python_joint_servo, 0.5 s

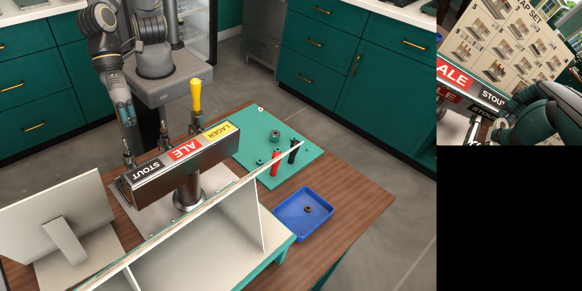R joints 19 8 -27 105 32 38 -45, 431 -274 297, 0 0 -100, 95 -32 0, 14, tips 13 22 105, 20 47 105, 5 49 105. Torso joints 554. Base. Camera 968 -458 747, -54 46 -71, 63 77 2
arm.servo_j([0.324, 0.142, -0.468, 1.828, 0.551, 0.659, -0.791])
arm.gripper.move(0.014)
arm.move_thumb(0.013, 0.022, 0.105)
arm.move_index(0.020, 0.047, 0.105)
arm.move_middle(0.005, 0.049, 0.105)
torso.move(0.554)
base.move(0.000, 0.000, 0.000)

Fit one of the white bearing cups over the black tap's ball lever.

arm.servo_j([0.398, 0.201, -0.458, 1.877, 0.697, 0.591, -0.964])
arm.gripper.move(0.000)
arm.move_thumb(0.013, 0.030, 0.103)
arm.move_index(0.019, 0.045, 0.104)
arm.move_middle(0.005, 0.045, 0.103)
